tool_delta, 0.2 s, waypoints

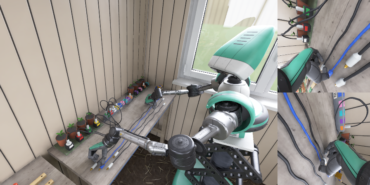R 139 730 1056, 38 80 47, -90 20 40, 10, tips 18 29 107, 18 64 108, 7 43 74, -10 40 66, -22 40 59. L -200 729 488, -16 79 -59, 83 -21 -51, 10, tips 18 -29 106, 18 -65 108, 7 -44 74, -10 -40 66, -21 -39 59. Base. Camera 734, 2 50 87, 100 -3 0

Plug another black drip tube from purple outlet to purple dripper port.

R502504505499500500490t501510495i503488494m500500498r500501497l501500498 L502496502501500499490t500494498i501507497m500500500r500500499l500499499 B500500500
